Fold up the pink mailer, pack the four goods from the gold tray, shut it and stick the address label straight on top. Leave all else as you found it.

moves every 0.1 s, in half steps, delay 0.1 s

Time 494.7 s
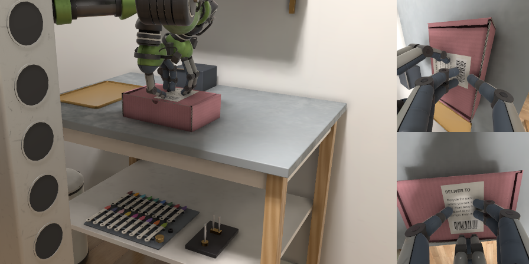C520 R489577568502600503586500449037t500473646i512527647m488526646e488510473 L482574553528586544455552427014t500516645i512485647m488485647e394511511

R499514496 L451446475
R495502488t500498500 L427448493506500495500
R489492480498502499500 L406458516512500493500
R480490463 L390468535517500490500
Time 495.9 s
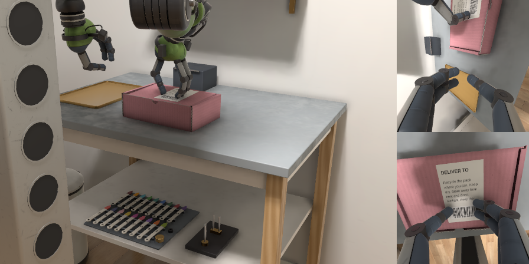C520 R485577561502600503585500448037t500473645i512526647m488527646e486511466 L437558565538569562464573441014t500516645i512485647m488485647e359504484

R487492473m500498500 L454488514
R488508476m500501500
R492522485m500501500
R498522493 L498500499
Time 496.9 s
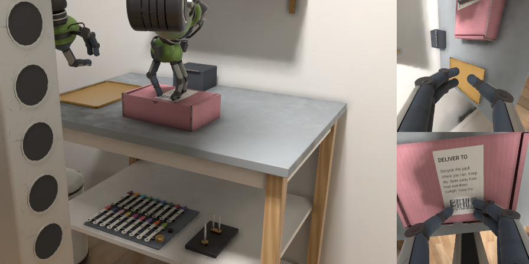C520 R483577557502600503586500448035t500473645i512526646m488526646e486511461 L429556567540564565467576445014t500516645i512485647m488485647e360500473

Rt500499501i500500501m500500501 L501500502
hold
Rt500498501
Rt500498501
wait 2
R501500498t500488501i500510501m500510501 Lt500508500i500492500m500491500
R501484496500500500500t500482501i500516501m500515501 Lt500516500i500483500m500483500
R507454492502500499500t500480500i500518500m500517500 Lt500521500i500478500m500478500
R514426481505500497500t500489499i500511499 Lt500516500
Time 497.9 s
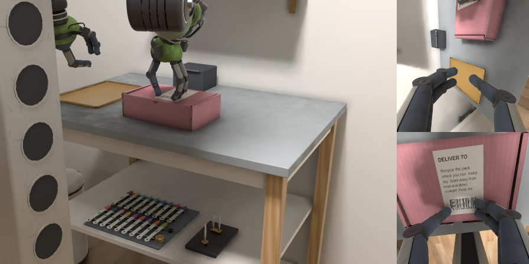C520 R483577557502600503586500448050t500465646i512532647m488532647e486512461 L429556568540565565467576445027t500523645i512479647m488479647e360500473

R533420458512500493500t500501499i500501499m500502499
R552432430517500490500t500505500i500497500m500497500
R567444413522500488500t500505500i500496500
R573452405523500484500t500503500 L501500498
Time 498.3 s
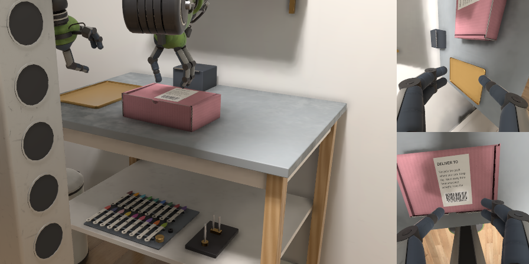C520 R487566552505600508586500448066t500458645i512541647m488541647e484512453 L429556568540565565467576445059t500539645i512463647m488463647e360500473

R576454403525500484500
R576456403526500483500
R575456405525500484500
R570458410523500484500
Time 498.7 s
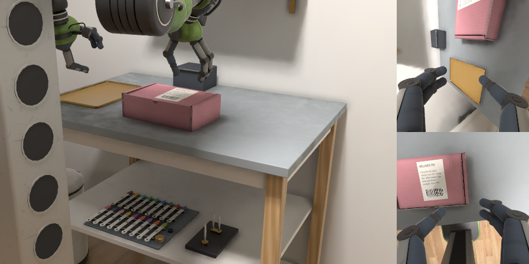C520 R499559537512597522586501448061t500460645i512538647m488538647e477509436 L429556568540565565467576445060t500539645i512462647m488462647e360500473

R551470433516500488500
hold
R510494486
hold
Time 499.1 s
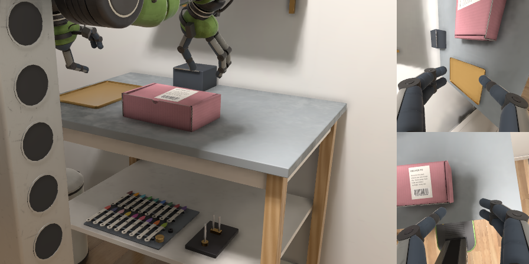C520 R509553526519593532586501449061t500461645i512538647m488538647e466505427 L429556568540564565467576445060t500539645i512462647m488462647e360500473

hold
hold
hold
hold
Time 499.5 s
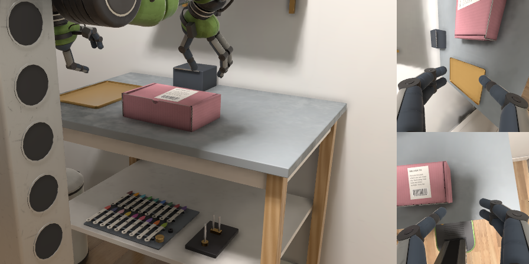C520 R509553525519593532586500448061t500461645i512538647m488538647e465505427 L429556568540565565467576445060t500539645i512462647m488462647e360500473

L499498498
hold
hold
hold
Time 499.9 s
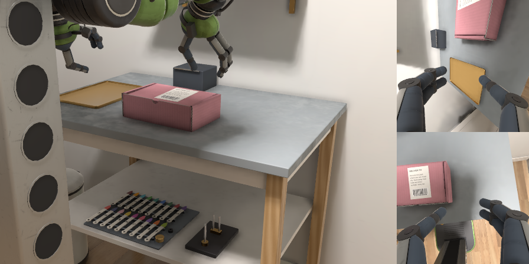C520 R509553525519593532586500448061t500461645i512538647m488538647e465505427 L429556568540565565467576445060t500539645i512462647m488462647e360500473

hold
hold
hold
hold
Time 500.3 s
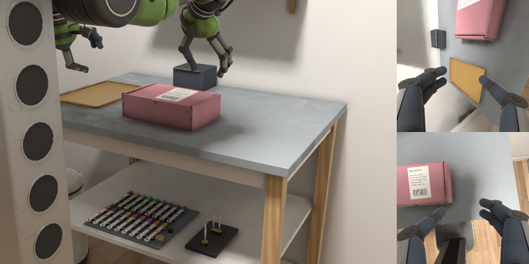C520 R509553525519593532586500448061t500461645i512538647m488538647e465505427 L429555568540565565467576445060t500539645i512462647m488462647e360500473

done
